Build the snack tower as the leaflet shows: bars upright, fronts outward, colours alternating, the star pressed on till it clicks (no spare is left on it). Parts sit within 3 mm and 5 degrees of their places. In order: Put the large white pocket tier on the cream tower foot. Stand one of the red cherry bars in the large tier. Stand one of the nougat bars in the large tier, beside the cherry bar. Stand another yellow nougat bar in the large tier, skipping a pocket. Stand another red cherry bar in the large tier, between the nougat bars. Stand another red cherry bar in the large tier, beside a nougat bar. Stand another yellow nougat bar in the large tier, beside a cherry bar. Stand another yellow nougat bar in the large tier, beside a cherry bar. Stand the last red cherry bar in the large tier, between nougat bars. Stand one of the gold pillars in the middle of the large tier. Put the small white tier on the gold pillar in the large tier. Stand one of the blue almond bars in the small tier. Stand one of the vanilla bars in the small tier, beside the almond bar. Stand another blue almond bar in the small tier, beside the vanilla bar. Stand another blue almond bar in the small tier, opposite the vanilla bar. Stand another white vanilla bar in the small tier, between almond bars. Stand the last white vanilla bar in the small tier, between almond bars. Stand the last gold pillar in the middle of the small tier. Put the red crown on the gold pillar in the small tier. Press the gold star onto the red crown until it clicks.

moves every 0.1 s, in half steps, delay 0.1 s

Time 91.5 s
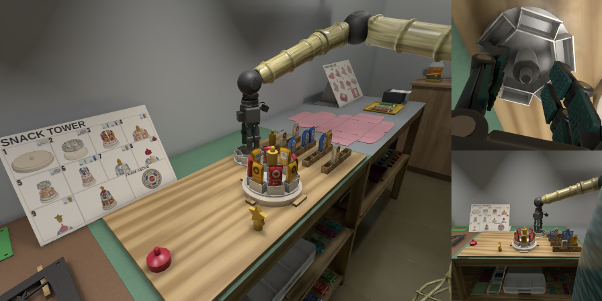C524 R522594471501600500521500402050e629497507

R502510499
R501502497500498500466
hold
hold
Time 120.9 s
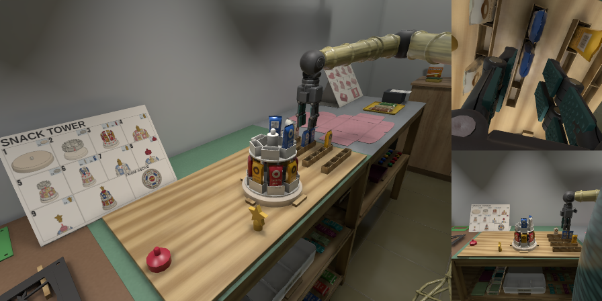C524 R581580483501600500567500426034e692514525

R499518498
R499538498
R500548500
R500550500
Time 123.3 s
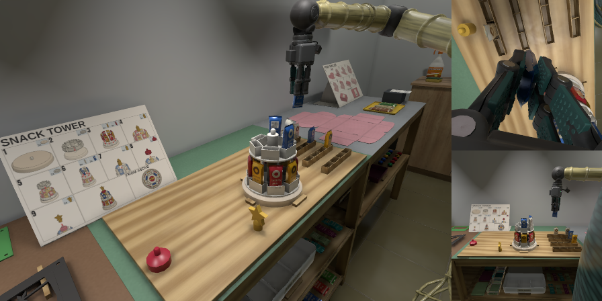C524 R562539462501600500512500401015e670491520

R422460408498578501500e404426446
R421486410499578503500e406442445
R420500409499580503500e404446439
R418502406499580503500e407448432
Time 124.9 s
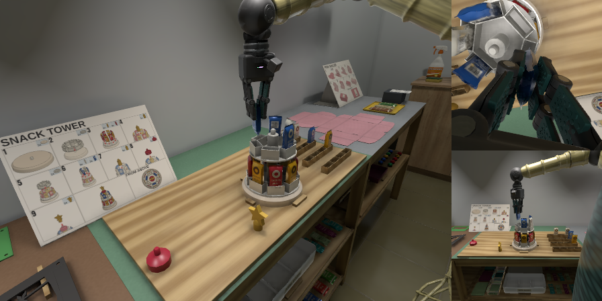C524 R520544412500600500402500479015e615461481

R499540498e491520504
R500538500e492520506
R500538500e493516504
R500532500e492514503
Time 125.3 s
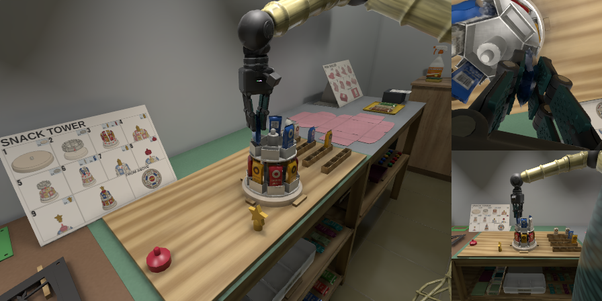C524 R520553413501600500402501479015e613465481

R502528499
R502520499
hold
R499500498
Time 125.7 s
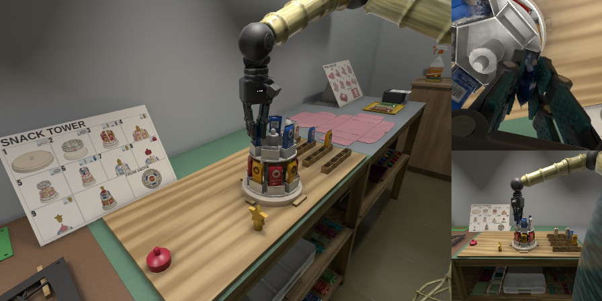C524 R520559413501600500402501479015e611467482

hold
hold
R502500499500500500511
hold
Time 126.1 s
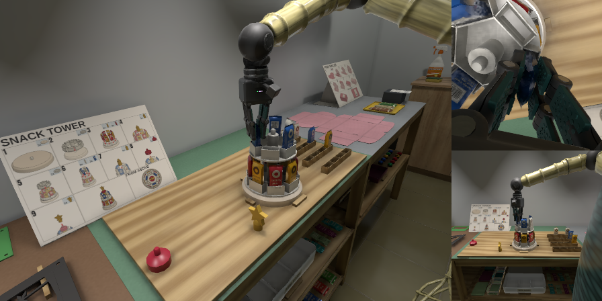C524 R520559412501600500402501479015e611467482

hold
hold
R500496500
R500482500
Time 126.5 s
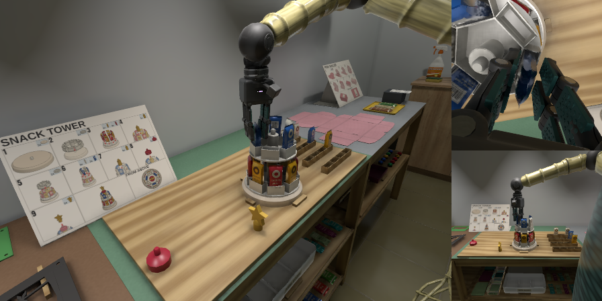C524 R520559412501600500402501479026e611467482

R500462500
R501442502e516482502
R507432507500502500508e522482507
R521450532500512500500e538484521
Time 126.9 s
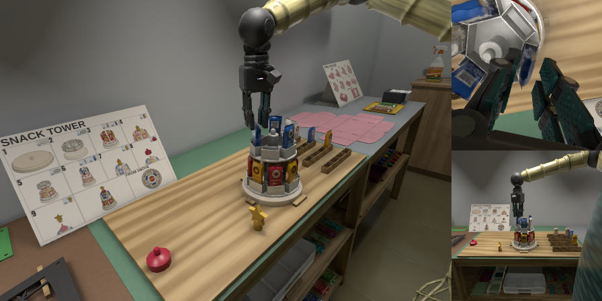C524 R520549413500600500402500479026e613464482

R537476559500520500500e554492538
R551492584500526500500e570502555
R560498597500530500500e582510563
R563500602500532500500e588516564
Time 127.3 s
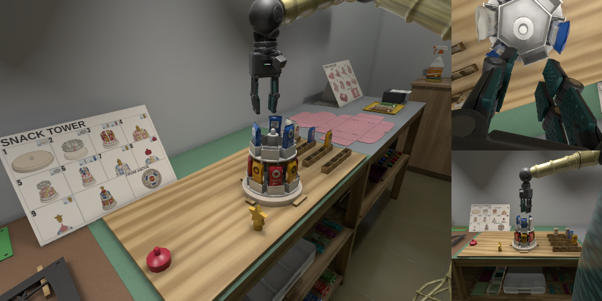C524 R529544428500600500400500496034e625462490

R564500604501534497500e591520562
R566498603501534497500e592524556
R566502603502534499500e593532554
R564514604502534499500e592540552
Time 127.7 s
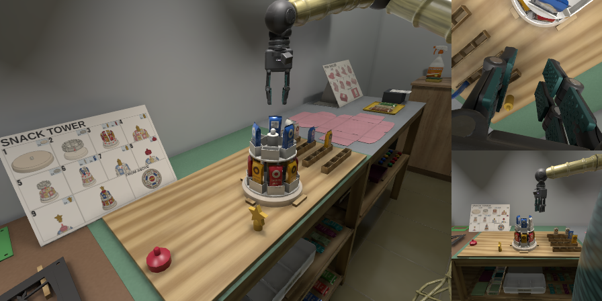C524 R543544451500600499402500522034e646467504

R564530604502534499500e587550548
R565554606502534499500e586564546
R565572606502534499500e586574544
R565582606501534497500e584586540
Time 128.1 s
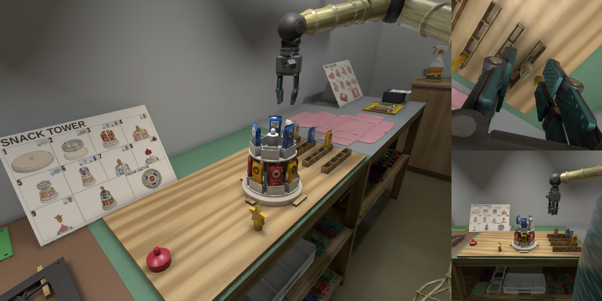C524 R558553474500600499411500546034e667479516

R563582602502534499500e583592534
R564582599502532499500e583592527
R559578593502530499500e575592520
R544564569502524499500
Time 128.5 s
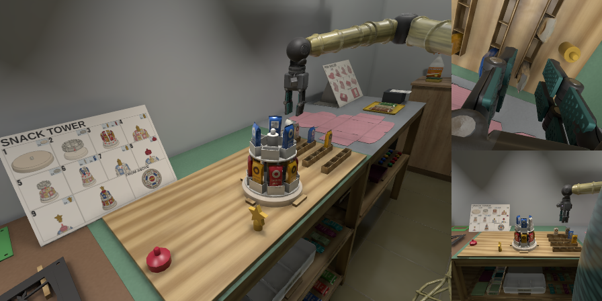C524 R572571497500600499426501567034e686499523

R527546544503516498500
R510522519
R503504501
hold
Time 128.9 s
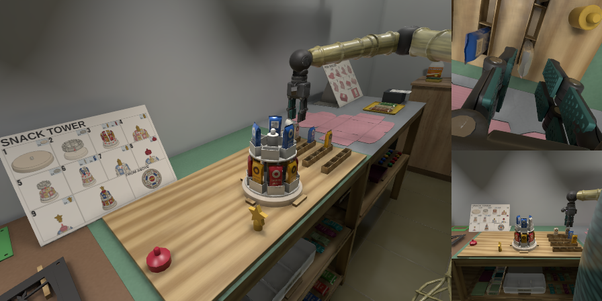C524 R577580506501600499433501574034e694510525

hold
hold
hold
hold
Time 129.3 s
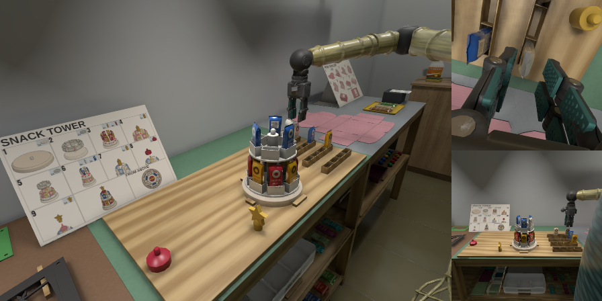C524 R577580505501600500432500574034e694509525

R499500498
R500502500
hold
hold
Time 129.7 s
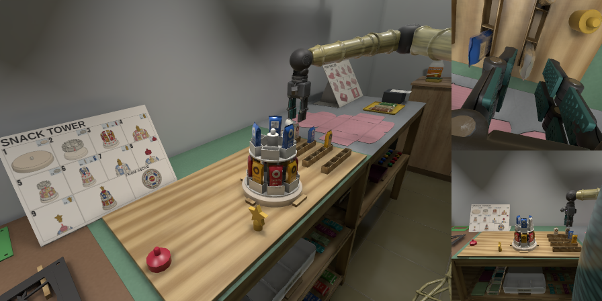C524 R577579504501600500432500574034e694509525

hold
R502518499
R502538499
R502552499
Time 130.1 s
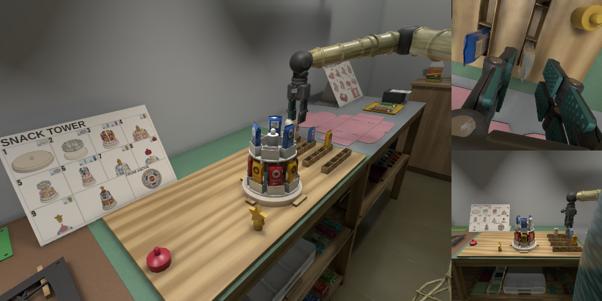C524 R577583505501600500432501574034e694510525

R499552498
R499542498
R502528499
R503514501
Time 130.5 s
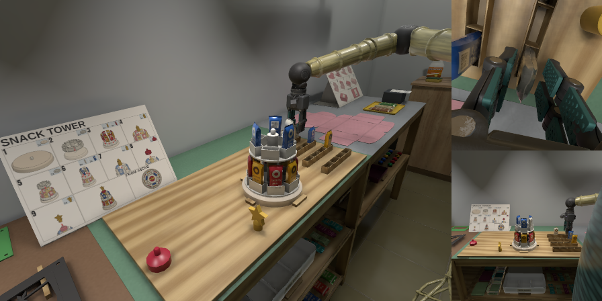C524 R577593505501600500432501574034e692510525

R500502500498500501474
R499498498
hold
hold
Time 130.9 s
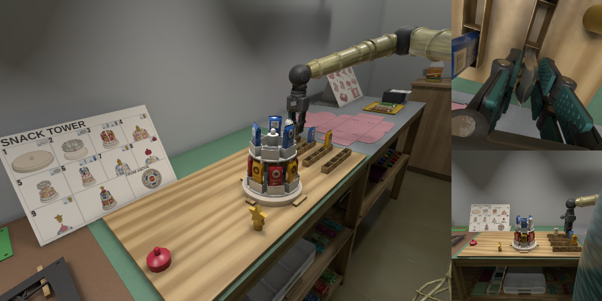C524 R577595505501600499432501574015e692510525

hold
hold
R500496500
R500482500
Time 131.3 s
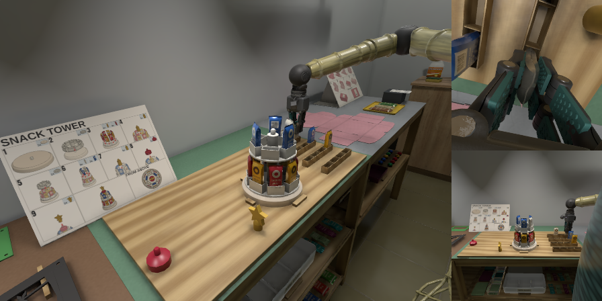C524 R577594505501600500432501574015e692510525

R499462496501498502500
R494432487501490502500
R487406477502478499500
R471392457501454497500
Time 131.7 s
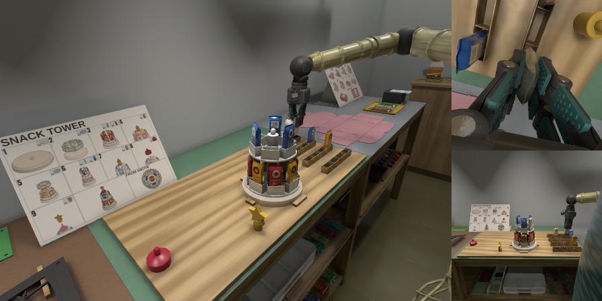C524 R576583504499600500428500570015e694510525

R457388435501432497500e450430490
R451388422501420497500e438420483
R449388416499412498500
R446386416500410500500
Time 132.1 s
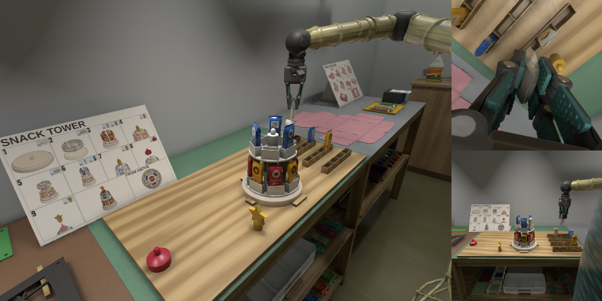C524 R567559491501600500403501523015e684496523

R446392416500412500500
R446404418499412498500e436434468
R446424423497412499500e434450469
R449456426497410499500e434460469
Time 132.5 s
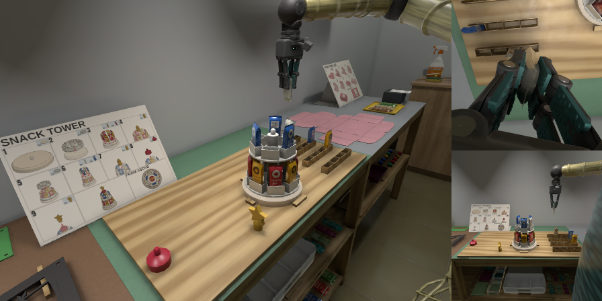C524 R555536472501600501410501457015e669477515

R448482424498410501500e431470469
R446494418500412500500e429478468
R447498417500412500500e427482467
R449500419498412501500e430488467
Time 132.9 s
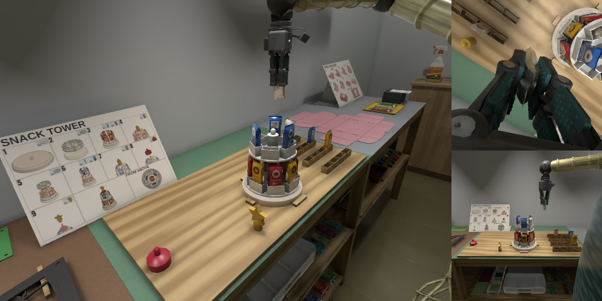C524 R544532455501600500458501409015e653469508

R447500420498412501500e429492465
R447500420498412501500e428496464
R448502422498412501500e430500463
R454504427499418503500e435504464
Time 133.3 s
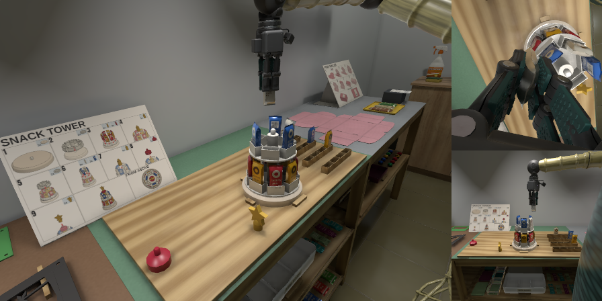C524 R532532437501600500525500403015e636467499

R460510436499430503500e443508468
R471520457498452501500
R485526477500474500500
R496518493
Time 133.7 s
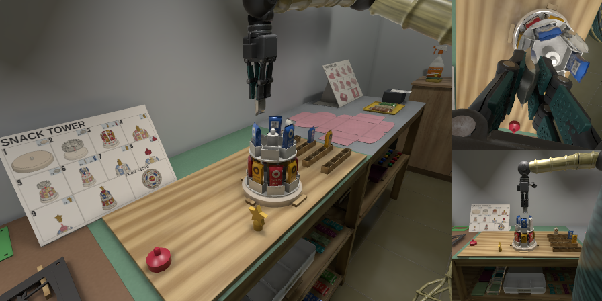C524 R524535425501600500565499424015e623468492

hold
R502500499498500501500
hold
R500504500
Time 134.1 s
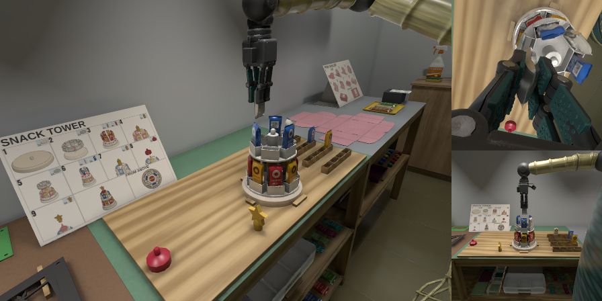C524 R524537425500600499567499426015e622469492

R500522500
R501544497e493518504
R501562497e490526507
R500570500e490528507
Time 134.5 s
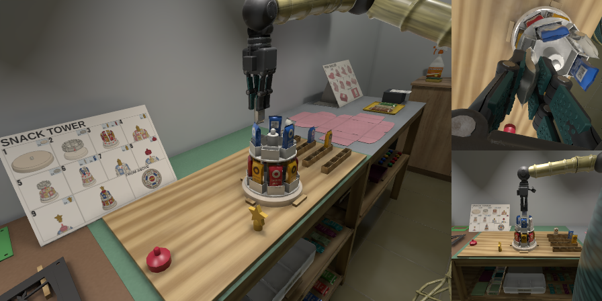C524 R524543424501600499567499426015e621471492

R500560500e489526505
R502546499
R502534499
R502528499
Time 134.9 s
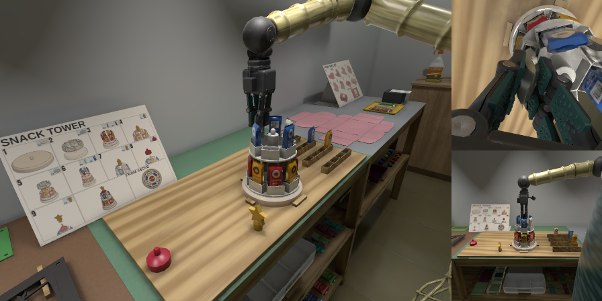C524 R524556425501600500567499426015e619476493

R499514498
hold
hold
R502498499
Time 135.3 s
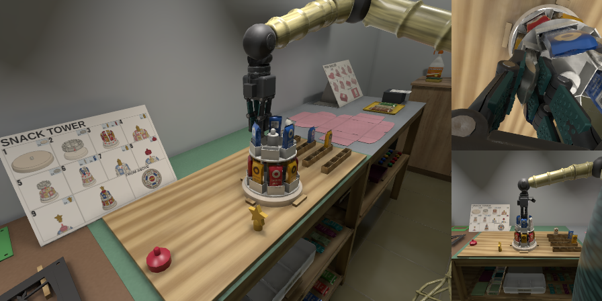C524 R523559425500600499567499426015e619477493

hold
R500500500
R501500502
R501500502
R501500502
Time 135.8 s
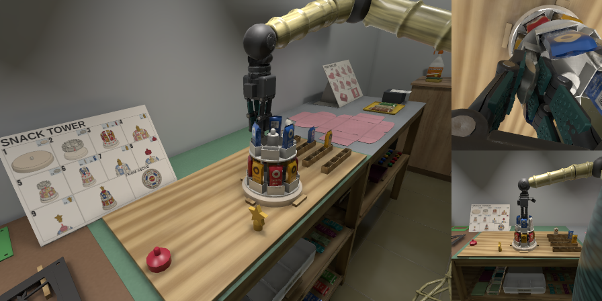C524 R524559425500600499567499425015e619477494

hold
hold
R499498498500500500511
hold
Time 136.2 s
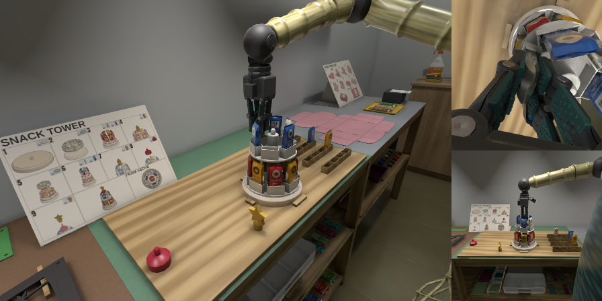C524 R524559425500600499567499425015e619477494

hold
hold
hold
R502486499
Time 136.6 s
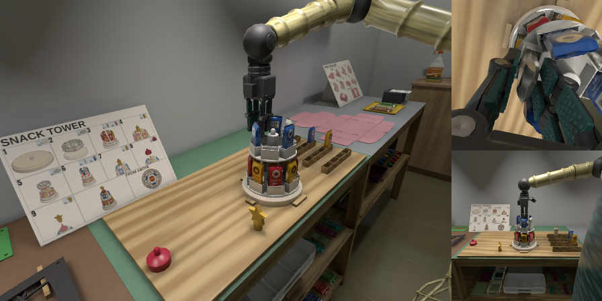C524 R524559425500600499567499425026e619477494

R502468499
R500446500e509484499
R502434503502500499508e512480499
R512446521e523486509
